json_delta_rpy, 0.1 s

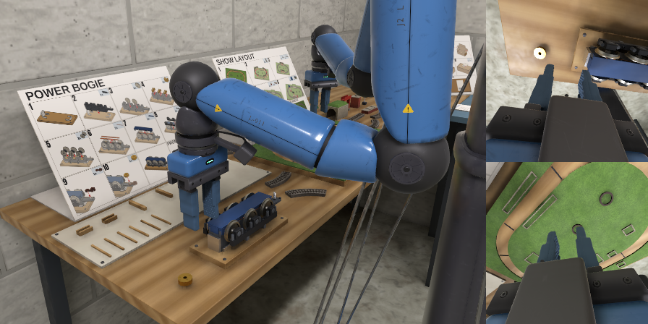R 296 -556 110, 0 1 -100, -74 -68 -1, 28. L 333 209 104, -1 -1 -100, -29 -96 2, 39. Base. Camera 33 772 460, 34 -86 -37, -93 -37 0

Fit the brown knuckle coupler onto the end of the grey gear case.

{"right": {"position": {"x": -18.1, "y": -15.8, "z": -0.2}, "rotation": {"roll": -0.2, "pitch": -0.1, "yaw": -7.9}, "grip": 0.29}, "left": {"position": {"x": -0.7, "y": 5.3, "z": 4.4}, "rotation": {"roll": 0.1, "pitch": -0.2, "yaw": 0.0}}}
